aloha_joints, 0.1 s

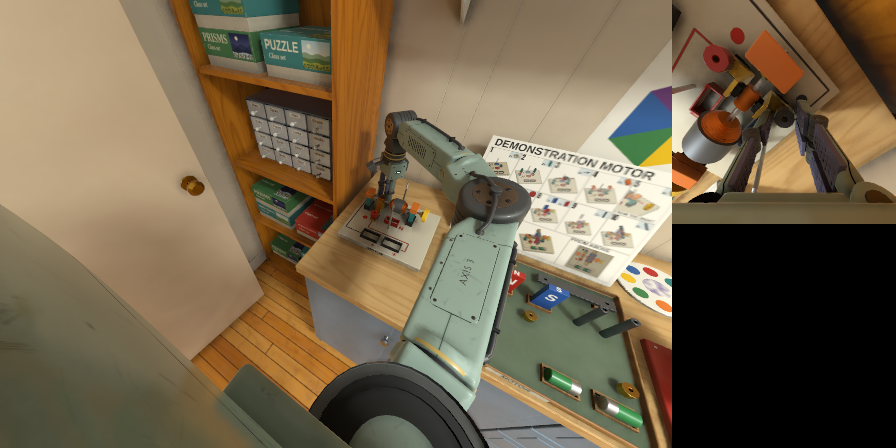R joints 11 100 -97 59 102 -88 94, 851 214 59, 1 0 -100, 72 70 1, 30. Torso joints 609. Base. Camera 225 42 560, 59 36 -72, 52 -85 0
[0.185, 1.744, -1.700, 1.033, 1.782, -1.544, 1.634, 0.25, 0.609, 0.000, 0.000, 0.000]

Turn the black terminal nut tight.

[0.187, 1.727, -1.668, 1.031, 1.754, -1.561, 1.213, 0.32, 0.609, 0.000, 0.000, 0.000]
